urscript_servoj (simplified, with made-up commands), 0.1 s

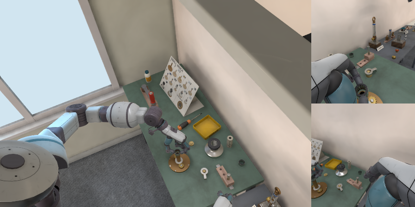R joints 48 57 -22 125 73 -70 40, 595 -194 316, -12 45 -88, 97 26 0, 119, tips 21 -14 152, 30 130 154, 6 130 155. L joints 45 53 -37 109 75 -56 11, 625 186 114, -20 -35 -91, -87 50 0, 15, tips 25 -33 133, 26 -82 136, 9 -55 79. Torso joints 514. Camera 399 -511 1438, 15 62 -77, 90 -40 -15
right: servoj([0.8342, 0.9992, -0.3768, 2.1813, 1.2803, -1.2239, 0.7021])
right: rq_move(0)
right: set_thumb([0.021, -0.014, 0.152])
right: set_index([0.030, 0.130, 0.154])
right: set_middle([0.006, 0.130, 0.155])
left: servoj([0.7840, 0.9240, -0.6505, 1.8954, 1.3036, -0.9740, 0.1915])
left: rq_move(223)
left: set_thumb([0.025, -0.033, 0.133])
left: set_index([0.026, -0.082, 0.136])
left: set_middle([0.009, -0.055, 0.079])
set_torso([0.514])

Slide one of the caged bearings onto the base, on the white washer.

left: servoj([0.7722, 0.9170, -0.6554, 1.8812, 1.2979, -0.9596, 0.1769])
left: rq_move(255)
left: set_thumb([0.025, -0.038, 0.131])
left: set_index([0.027, -0.076, 0.134])
